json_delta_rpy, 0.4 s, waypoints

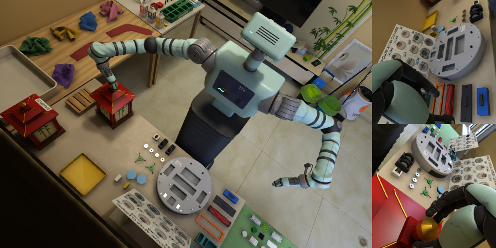R 310 -551 292, 1 0 -100, 23 97 0, 35, tips 12 15 104, 20 63 105, 5 63 105. L 172 465 335, 0 -1 -100, -64 77 -1, 18, tips 13 -18 104, 13 -60 106, 5 -37 63. Base. Camera 821 82 1320, -51 -15 -85, -59 77 22

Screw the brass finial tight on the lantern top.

{"right": {"position": {"x": 0.3, "y": -1.1, "z": 1.8}, "rotation": {"roll": -0.2, "pitch": 0.7, "yaw": 21.5}, "grip": 0.44, "thumb": {"thumb_x": -0.1, "thumb_y": -0.7, "thumb_z": 0.0}, "index": {"index_x": 0.0, "index_y": -0.4, "index_z": 0.0}, "middle": {"middle_x": -0.5, "middle_y": 0.2, "middle_z": 0.0}}, "left": {"position": {"x": 0.9, "y": 0.4, "z": -0.4}, "rotation": {"roll": -0.1, "pitch": 0.1, "yaw": 0.0}, "thumb": {"thumb_x": 0.0, "thumb_y": -0.3, "thumb_z": 0.3}, "index": {"index_x": -0.1, "index_y": -0.7, "index_z": 0.2}, "middle": {"middle_x": 0.0, "middle_y": 0.0, "middle_z": 0.1}}}
